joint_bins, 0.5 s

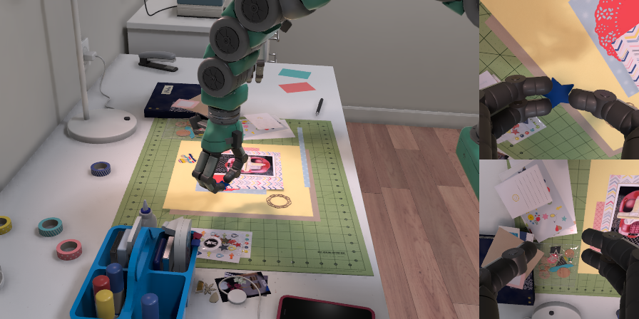R joints 3 12 8 19 -16 22 -106, 639 -349 925, 1 -4 -100, -18 98 -4, 45, tips 0 -31 146, 12 30 146, -12 31 147. L joints -20 17 0 18 -1 19 75, 660 -6 805, 1 0 -100, -58 -82 -1, 14, tips 0 17 129, 12 -14 130, -12 -14 131. Camera 529 900 1377, 9 -87 -49, -99 -13 4

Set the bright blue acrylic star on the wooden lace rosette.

128 128 128 128 128 128 128 92 128 128 128 128 128 128 128 128 128 112 118 121 147 143 113 144 21 128 128 128 128 128 128 128 128 128
